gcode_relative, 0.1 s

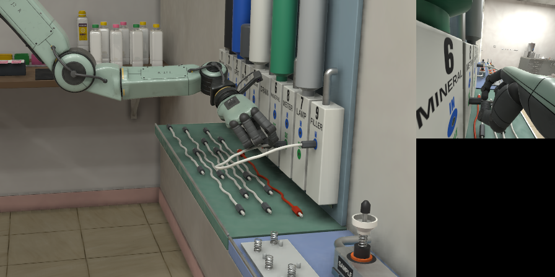R 735 -309 108, 44 -44 -78, -33 -89 31, 0, tips 23 40 128, 30 59 129, 8 54 76, -13 52 67. Camera 165 -1747 552, 27 93 -26, 96 -28 2

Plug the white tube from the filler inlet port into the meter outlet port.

G91 G1 X-5.7 Y1.0 Z0.3 A0.0 B0.0 C0.0 S0.6
M100 (thumb) -0.7 -3.0 0.7
M100 (index) -0.7 4.3 1.3
M100 (middle) 0.0 -0.5 2.5
M100 (ring) 0.0 -1.0 3.1
